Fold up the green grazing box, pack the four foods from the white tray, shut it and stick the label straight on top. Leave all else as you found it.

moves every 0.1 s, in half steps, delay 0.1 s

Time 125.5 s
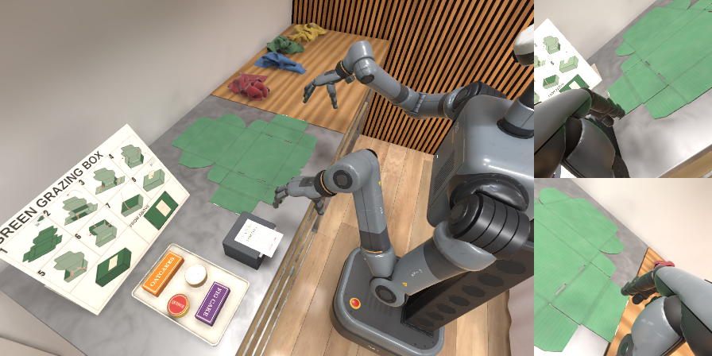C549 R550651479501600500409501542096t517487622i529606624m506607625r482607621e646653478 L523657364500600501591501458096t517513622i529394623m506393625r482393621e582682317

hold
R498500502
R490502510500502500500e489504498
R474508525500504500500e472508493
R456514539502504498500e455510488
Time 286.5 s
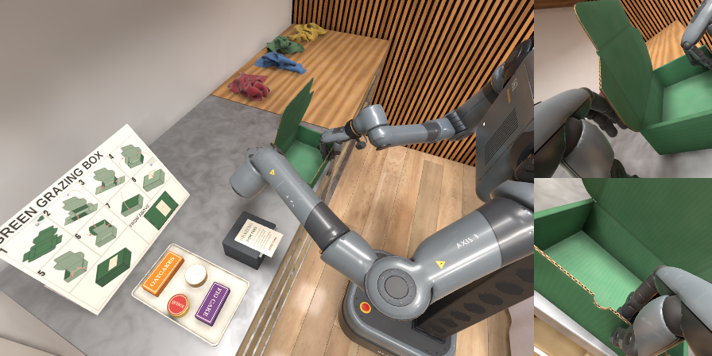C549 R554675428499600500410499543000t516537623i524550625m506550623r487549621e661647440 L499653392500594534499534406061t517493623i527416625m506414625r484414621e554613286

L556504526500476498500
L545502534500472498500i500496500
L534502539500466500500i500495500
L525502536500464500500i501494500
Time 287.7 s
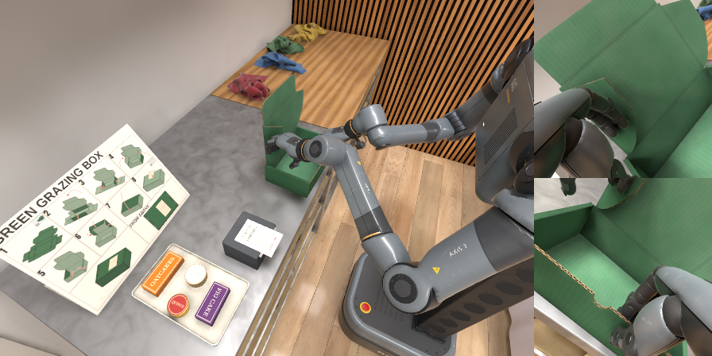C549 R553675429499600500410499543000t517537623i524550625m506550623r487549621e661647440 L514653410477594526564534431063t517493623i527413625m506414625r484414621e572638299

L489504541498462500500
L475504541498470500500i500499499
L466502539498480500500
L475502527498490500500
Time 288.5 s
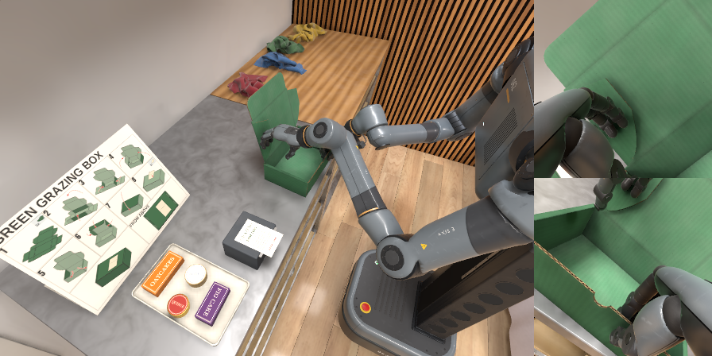C549 R553675429499600500410499543000t517537623i524551625m506550623r487549621e661647440 L510653418473594520576534445063t517493623i527413624m506414625r484414621e575641316

L516504454500538500500i500500501
L508502458500536498500
L499500464500536498500m500501500
L492500469500538498500
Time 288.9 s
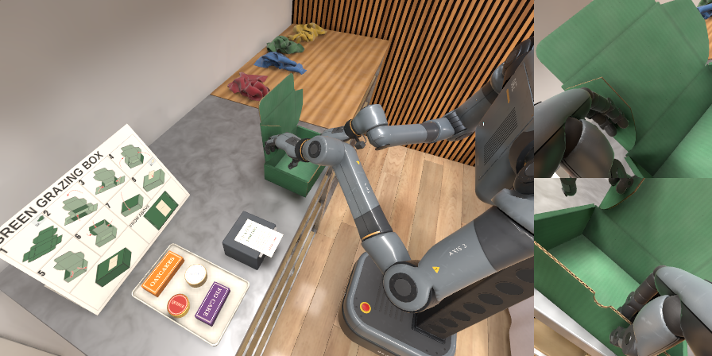C549 R553675429499600500410499543000t517537623i524551625m506551624r487549621e661647440 L513654409479594527558534426064t517493623i527413625m506413625r484414621e573639300

L484500470500538498500
L480500471500536498500i500501500
L478500471500536500500
L480500467502538500500
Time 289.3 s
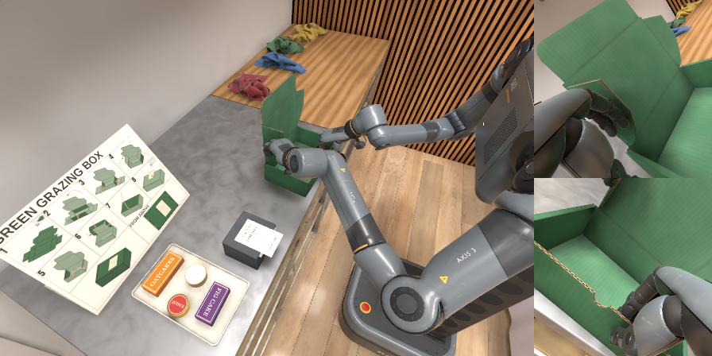C549 R553675429499600500410499543000t517537623i524551625m506551624r487549621e661647440 L511654403487594531536534413063t517493623i527414625m506413625r484414621e565628288

L481500461502536498500
L484498448500536498500
L490498445500534498500
L495498464500522498500
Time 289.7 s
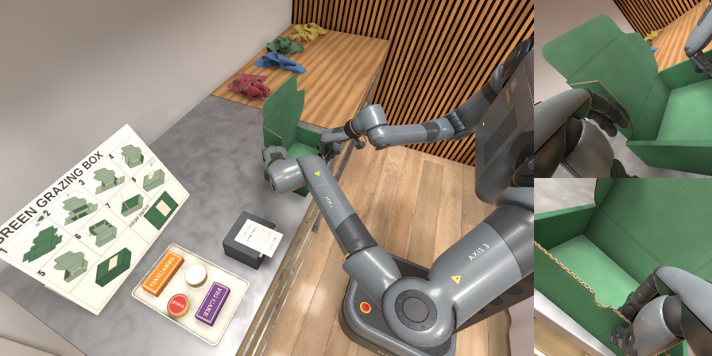C549 R553675429499600500410499543000t517537623i524551625m506551624r487549621e661647440 L508654393496594533512534407063t517493623i527414625m506413625r484414621e557613279

hold
L498502498
L498502500500500500500e498494498
L498500500
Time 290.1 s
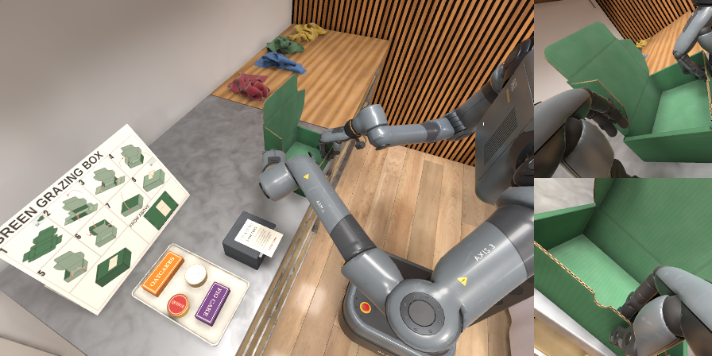C549 R553675429499600500410499543000t517537623i524551625m506551624r487549621e661647440 L508654390498594534506534406063t517493623i527414625m506413625r484414621e557610278

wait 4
L498502502
hold
L498502500
hold
Rt504529487m500498500r500494496 L498502500
Li500499500
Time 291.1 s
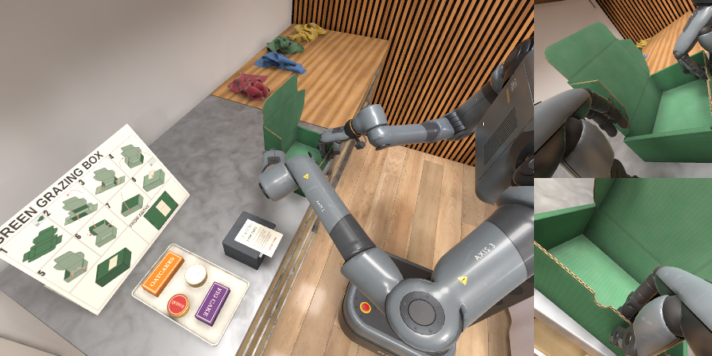C549 R553675428499600500410499543000t517537623i524551625m506551624r487549620e661647440 L508654390498594534506534406063t517493623i527414625m506413625r484414621e556609277

Lt500505501i501494501m500497501r501506499
Lt500512501i501490501m500490501r502524490
Lt500517499i502484499m500484500r503542468
Lt501515497i501486497m500483499r502538453
Lr501520458
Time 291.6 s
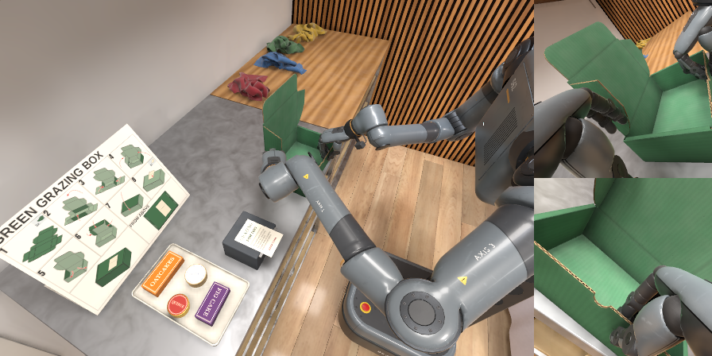C549 R553675428499600500410499543000t517537623i524551625m506551624r487549620e661647440 L508654390498594534506534406085t516504624i528403626m506404626r486440610e556609277

hold
hold
Lr500500497
hold
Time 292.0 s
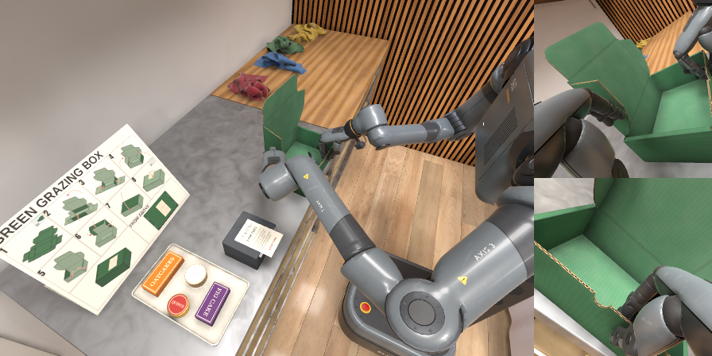C549 R553675428499600500410499543000t517537623i524551625m506551624r487549620e661647440 L508654390498594534506534406096t517513621i529398625m506393625r487460568e556609277

hold
Ri498479490m500497498r500495497
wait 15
R491510496500498498500 L481494463495486497500t500489502i500501500m500504500
R477502494500496498500 L463488423493472493500t500488502i499507500m500509500
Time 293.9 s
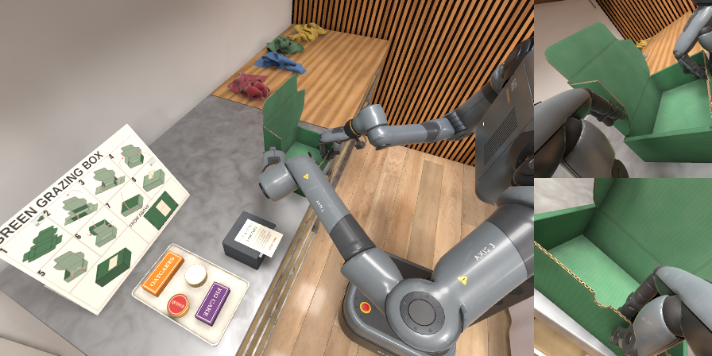C549 R553675428499600500410499543000t517537623i524551625m506551624r487549620e661647440 L508654390498594534507534406096t517513622i529398625m506393625r487460567e556609277

R457502490502494498500t505529487r500496498 L456486404491466494500t499489502i499509500m500512500
R443502488502494498500e442492505 L458488404489466494500t500496501i500502500m500501500
R437502489500494498500 L459490408489464494500t500488501i500499500m500503500r500500499
R437502491500494500500 L459492410491464494500t500499500i500500499m500503500r500499500
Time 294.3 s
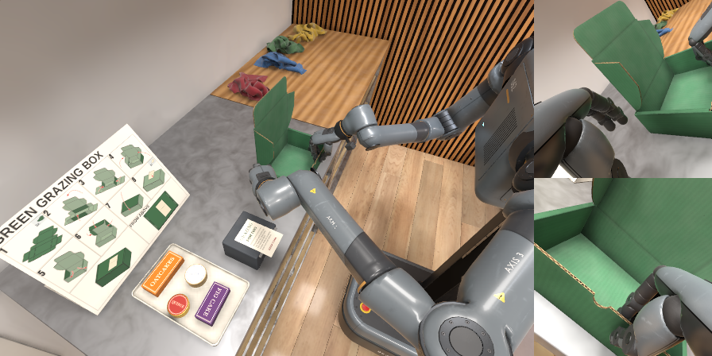C549 R543675426500600500408500540000t517537623i524551625m506551624r487549620e653646440 L498651369495597525532526409082t517501624i528405626m506401625r487460567e561601266

R439502491500494502500 L461496410491466494500t500499499i500501499
R437502489500494500500 L458502406489466494500t500503499i500501499m500504500r500500501
R437502489500494500500 L458504406489466494500t500495500i500501500m500503500r500501500
R441502491500494502500 L456504406489466494500t500501500i500502500m500502500
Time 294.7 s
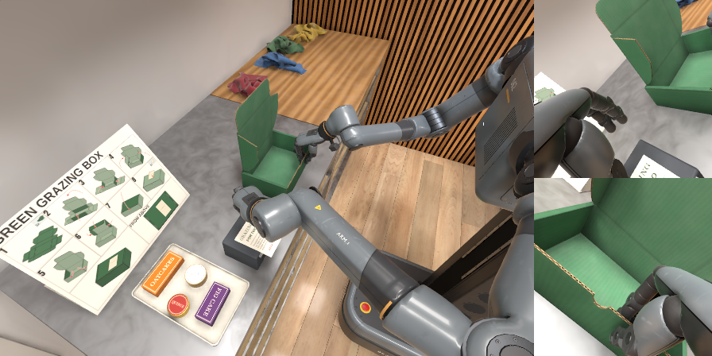C549 R528675424500600500406500535000t517537623i524550625m506551624r487549620e637643438 L489650346495599516559516421075t517498623i528406625m506407624r487460567e567591257

R464502494 L459506408488466492500e512468486
L459506408488464492500e510468488
R500502500500500500500 L459504408489464494500r500499500
L461504408489466494500
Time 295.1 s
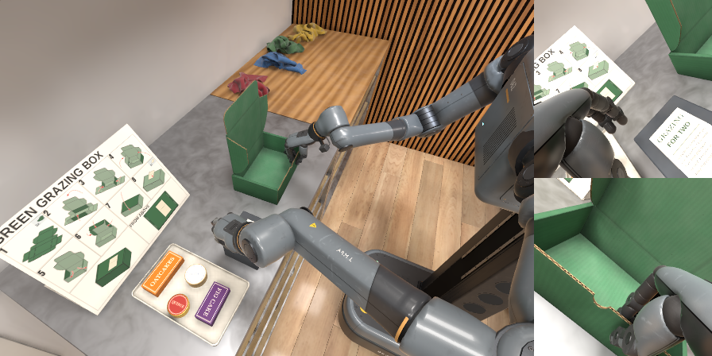C549 R524675423500600500406500533000t517537623i524551625m506551624r487549620e633641438 L481652329497600508576508435075t517499624i528408625m506408625r487460567e569586255

L458504406489466494500
L462506414491468494500
L476504447493480497500
hold
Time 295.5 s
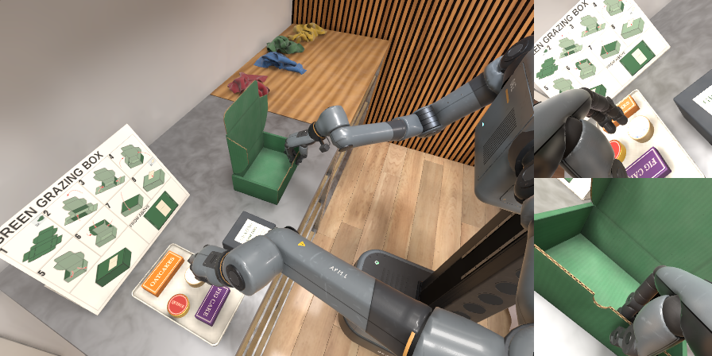C549 R524675423500600500406500533000t517537623i524551625m506551624r487549620e633642438 L473653310501600501589500455075t517499624i528408625m506408625r487459567e570583254

L500500500
hold
Rt503522491i499484492m500497499r500497498
Rt501508498i500494498m500499500r500499499
Rt500499500i500501500m500501500r500501500
Rt500499500i500501500m500501500r500501500
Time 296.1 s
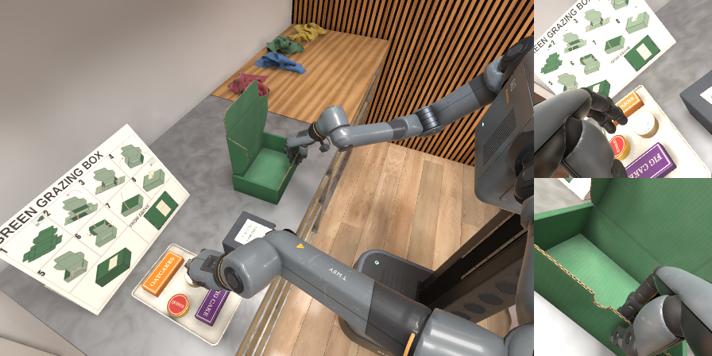C549 R524675423500600500406500533000t517537623i524551625m506551624r487550620e633642438 L473653309500600500590500456075t517499624i528408625m506408625r487459567e570583254

Rt500498500i500504501m500502500r500502500
Rt500499499i500504500m500503499r500503500
Rt500495500i501509500m500507500r499508500
Rt500489500i501513498m500512500r499511500
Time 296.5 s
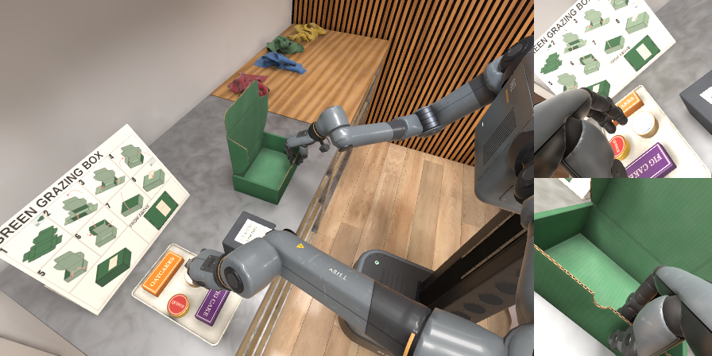C549 R524675423500600500406500534002t517534623i524552626m506553624r487552620e633642438 L473653309500600500590500456075t517499624i528408625m506408625r487459567e570583254

Rt500485500i502521497m500513500r499515501
Rt500483500i502520499m500516500r498517501
Rt500483500i502519501m500518501r498519501
Rt500485500i501514501m500516501
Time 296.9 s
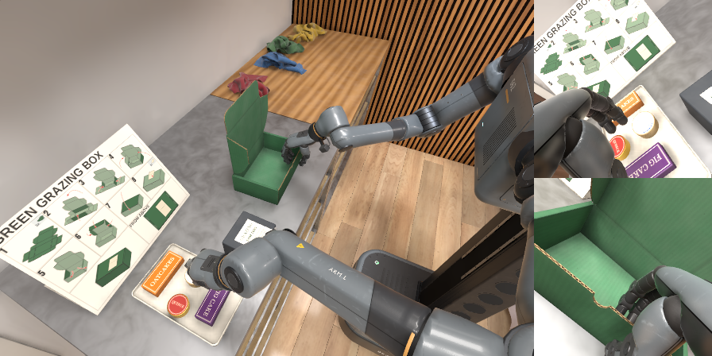C549 R524675423500600500406500533039t517517623i526575624m506571624r485571621e633642438 L473653309500600500590500455075t517499624i528408625m506408625r487459567e570583254

Rt500492500m500512500r499512500
Rt500498500
hold
Rr500502500
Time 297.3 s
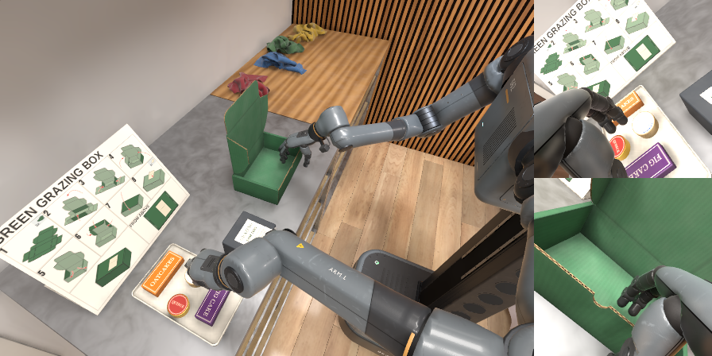C549 R524675423500600500406500533062t517507623i527586625m506586624r484585621e633642438 L473653309500600500590500455075t517499624i528408625m506408625r487459567e570583254

hold
hold
R500494500
R500464502
R503434504500498500500
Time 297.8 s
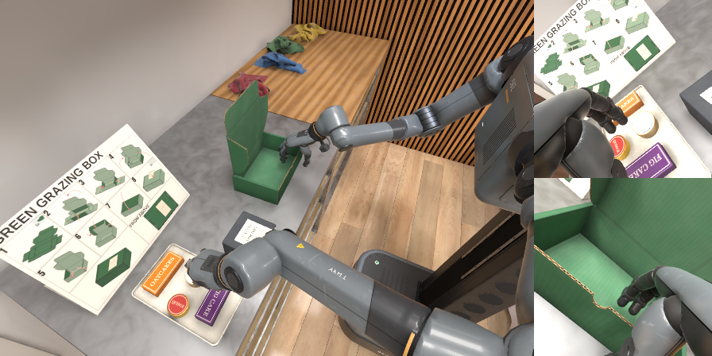C549 R524674423500600500406500534061t517508623i527586625m506586624r484586621e633642438 L473653309500600500590500455075t517499624i528408625m506408625r487459567e570583254

R512426518501490504500
R521436535499480508500
R528460550498474511500
R531482557498470511500e557492553
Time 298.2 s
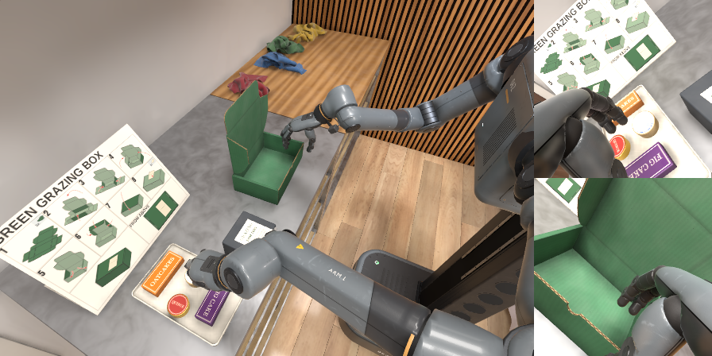C549 R527659430495600499402495521061t517508623i527586625m506586624r484586621e637640444 L473653309500600500590500456075t517499624i528408625m506408625r487459567e570583254

R534494561498466511500
R534496561498466513500
R533496559498468513500 L500500500
R533494559498468513500
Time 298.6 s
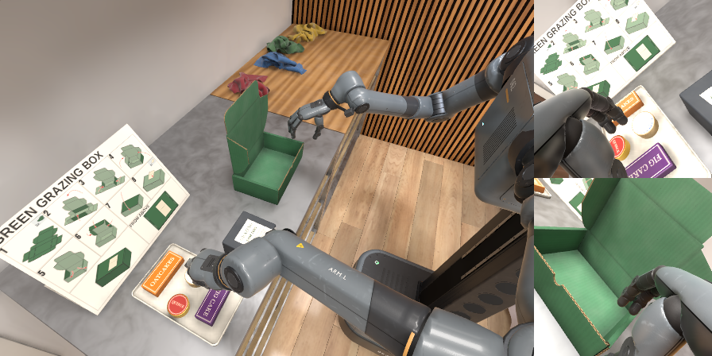C549 R533658441487599496401487500061t517508623i527586625m506586624r484586621e647638453 L473653309500600500590500455075t517499624i528408625m506408625r487459567e570583254

R532494561498468513500
R532496561498468511500
R534496561498466511500
R534496561498466511500
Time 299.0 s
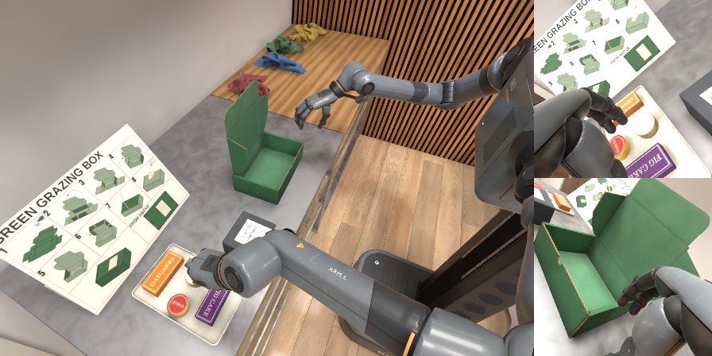C549 R541657455479597490406478473061t517508623i527586625m506586624r484586621e660630465 L473653309500600500590500455075t517499624i528408625m506408625r487459567e570583254

R532494561498468513500
R532496561498468513500
R533496559498466511500
R531496555498468511500
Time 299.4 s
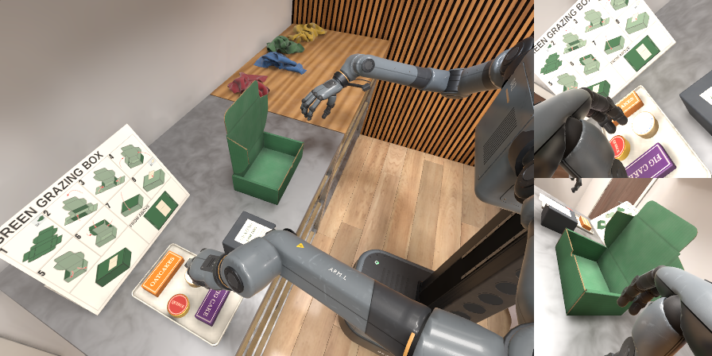C549 R546656467474595485416470455061t517508623i527586625m506586624r484586621e664625469 L473653309500600500590500455075t517499624i528408625m506408625r487459567e570583254

R519496535497480507500
hold
hold
hold
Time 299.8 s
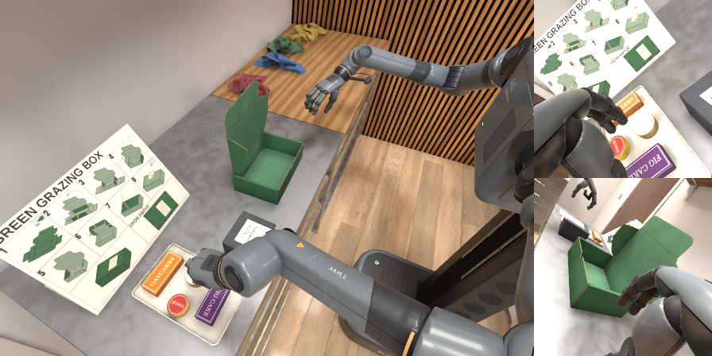C549 R550655473472594480424466445061t517508623i527586625m506586624r484586621e664623471 L473653309500600500590500455075t517499624i528408625m506408625r487459567e570583254

hold
B501500500
B510500500
B524500501
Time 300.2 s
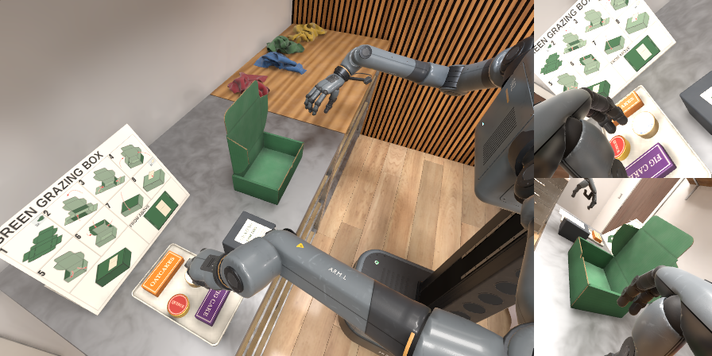C549 R549655473472594480424466445061t517508623i527586625m506586624r484586621e662623472 L472652309500600500590500456075t517499624i528408625m506408625r487459567e569583255

B539500501
B547500501
B546500501
B537500501
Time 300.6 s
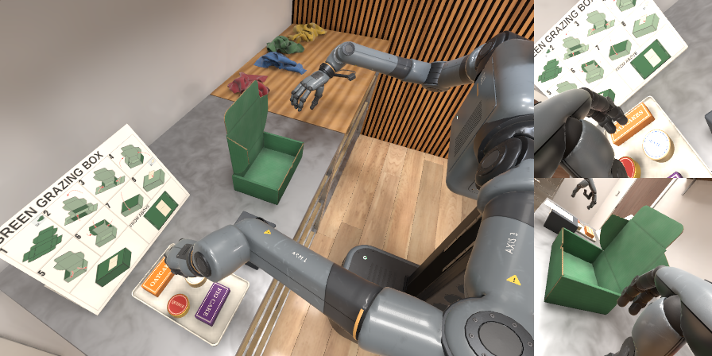C549 R533655480473594480424466445061t517508623i527586625m506586624r484586621e650623478 L457653316500600500590500456075t517499624i528408625m506408625r487459567e557583261

B522500500
hold
hold
hold
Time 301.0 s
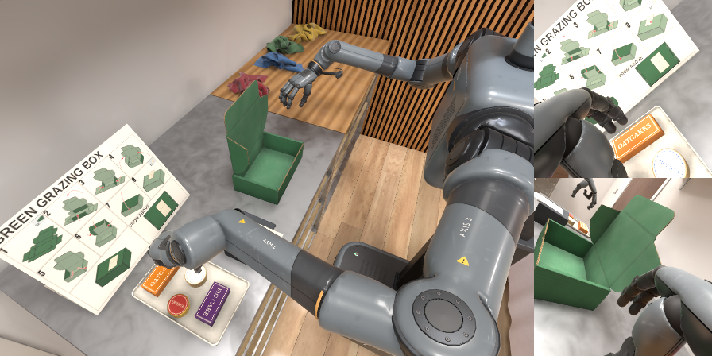C549 R526655483473594480424466445061t517508623i527586625m506586624r484586621e640623482 L450653320501600500590499456075t517499624i528408625m506408625r487459567e548583265

hold
hold
hold
hold
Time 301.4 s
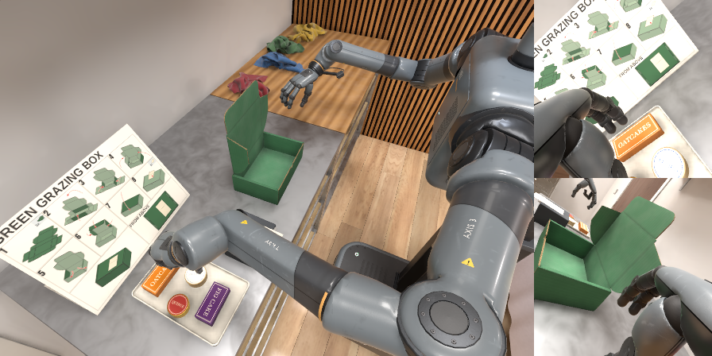C549 R526655483473594480424466445061t517508623i527586625m506586624r484586621e641623482 L450653320500600500590500456075t517499624i528408625m506408625r487459567e548583265

hold
Le502512500
Le506530499
L500502500e512544498
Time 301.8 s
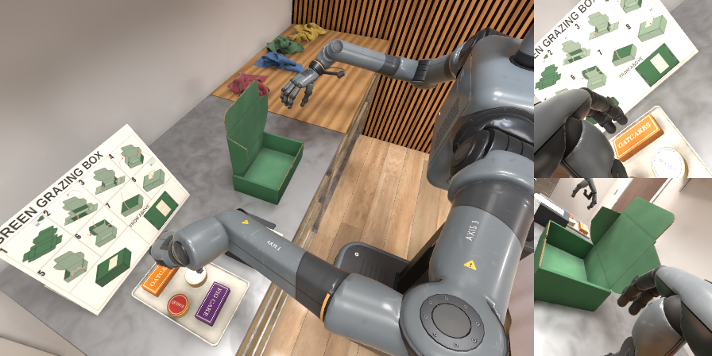C549 R527655483472594480424466445061t517508623i527586625m506586624r484586621e641623482 L451652320500600500590500456075t517499624i528408625m506408625r487459567e548584265

Le509552502
L502500500e509560506
Le507546507
L500502500
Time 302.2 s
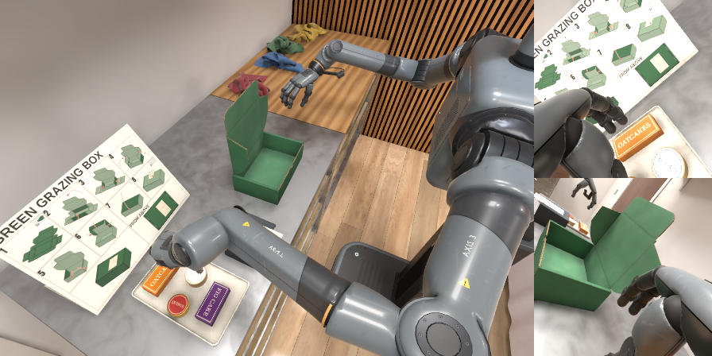C549 R527655483472594480424466445061t517508623i527586625m506586624r484586621e641623482 L451653320500600500590500456075t517499624i528408625m506408625r487459567e551595265

hold
hold
hold
L467512518t500499500
L429524535i500501500m500501500
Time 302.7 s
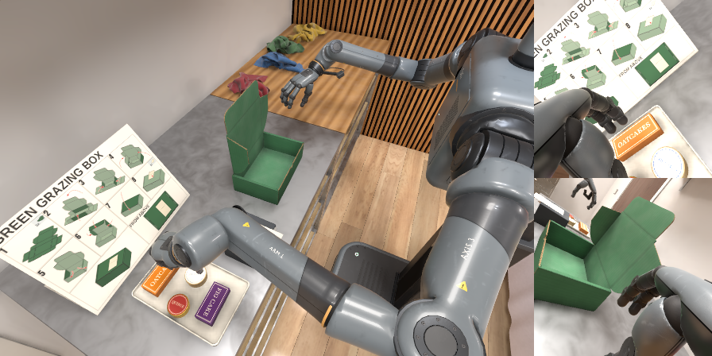C549 R527655483472594480424466445061t517508623i527586625m506586624r484586621e641623482 L450653320500600500590500456075t517499624i528408625m506408625r487459567e551597266

L413528547
L419526546
L451514529
L484504511
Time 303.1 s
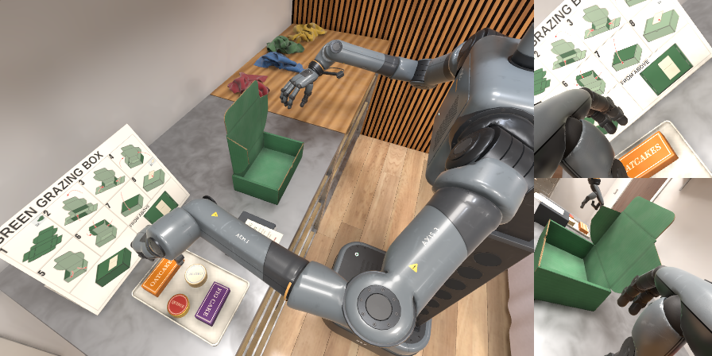C549 R526655483473594480424466445061t517508623i527586625m506586624r484586621e641623482 L434658328501600500590499456074t517498623i528408625m506408625r487459567e538605281

hold
hold
hold
hold
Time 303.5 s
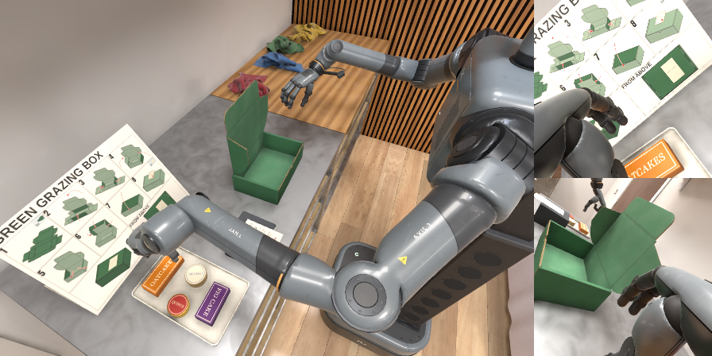C549 R527655483472594480424466445061t517508623i527586625m506586624r484586621e641623482 L432659329500600500590500456073t517498623i528408625m506408625r487459567e536606283

L496534501t500495500i500505500m500505500
L494568501
L496582501500502500500t500495500i500505500m500505500
L496576501t500496500i500502500m500502500
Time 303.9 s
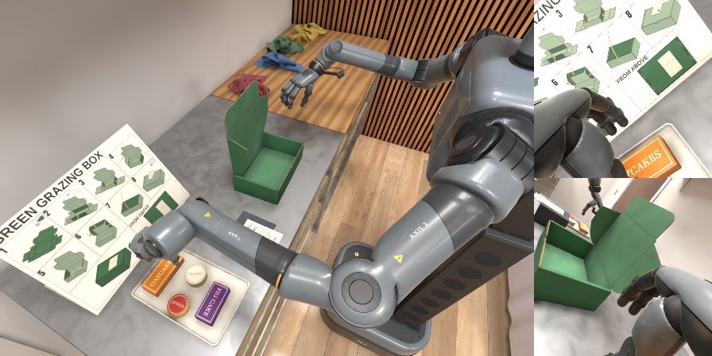C549 R527655483472594480424466445061t517508623i527586625m506586624r484586621e641623482 L432666329500600500590500456067t517495624i527412625m506412625r487459567e536609286

L500564500t500489500i500505500m500505499r500500498
L500546500t500498500i500501500m500501500r500501500
L502524500t500501500r500500501
Li500499500r500500501
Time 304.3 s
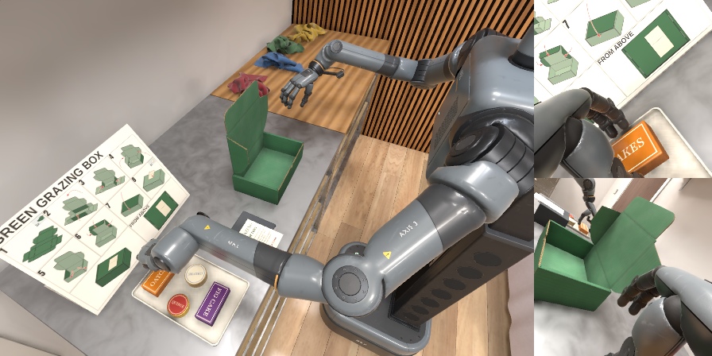C549 R527655483472594480424466445061t517508623i527586625m506586624r484586621e641623482 L431679329500600500589500455055t517487624i527416625m506416624r487460566e536614291

hold
hold
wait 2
L500498498
hold
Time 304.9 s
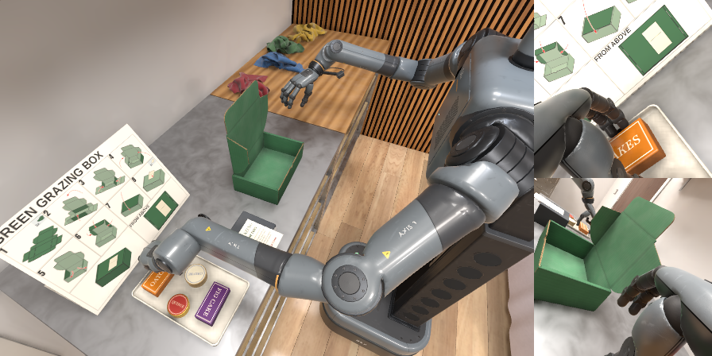C549 R527655483472594480424466445061t517508623i527586625m506586624r484586621e641623482 L431680329500600500589500455060t517491624i527415625m506415625r487460567e536614291

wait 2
Lt500495500i500505500m500505500
hold
Lt500495500i500505500m500505500
Lt500496500i500505500m500505500
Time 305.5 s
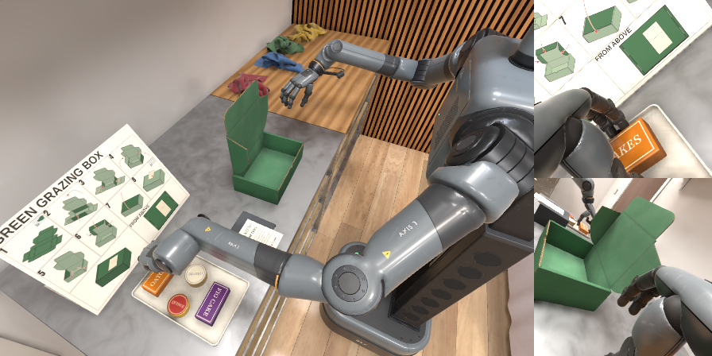C549 R527655483472594480424466445061t517508623i527586625m506586624r484586621e641623482 L431680329500600500589500455053t517488624i527419625m506418625r487460567e536614291

Lt500496500i500505500m500505500
Lt500501500i500505500m500505500
Lt500497500i500501500m500501500
L502500500t501491499i500502499m500502499r500500498
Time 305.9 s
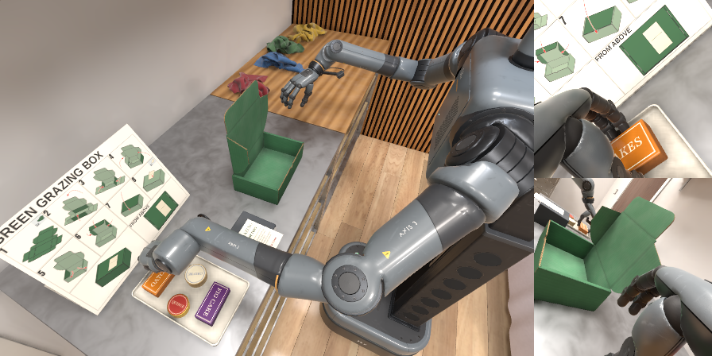C549 R527655483472594480424466445061t517508623i527586625m506586624r484586621e641623482 L431680329500600500589500455047t517487624i526423625m506423625r487460567e536614291

Lt501485498i500504499m500504498r500500497
hold
Lt501486498i499507499m500507498r500500497
Lm500507499r500500497
